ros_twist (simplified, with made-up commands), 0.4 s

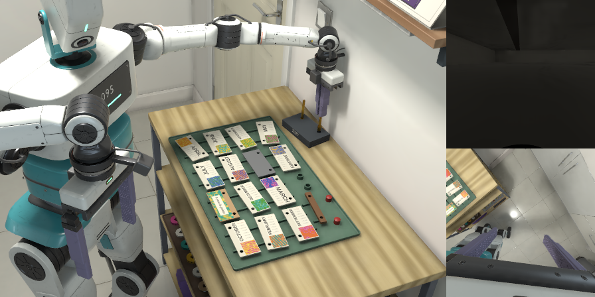R 372 -347 405, 0 0 -100, 0 -100 0, 128. L 492 640 107, 2 3 -100, 79 -61 0, 7. Base. Camera 837 -898 1149, -32 72 -61, 91 41 0

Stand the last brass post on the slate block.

right_twist: {linear: {x: 0.000, y: 0.000, z: 0.000}, angular: {x: 0.00, y: 0.00, z: 0.00}}
right_gripper: {position: 0.128}
left_twist: {linear: {x: 0.000, y: -0.001, z: -0.010}, angular: {x: 0.00, y: 0.00, z: 0.00}}
left_gripper: {position: 0.000}
cmd_vel: {linear: {x: 0.000, y: 0.000}, angular: {z: 0.000}}
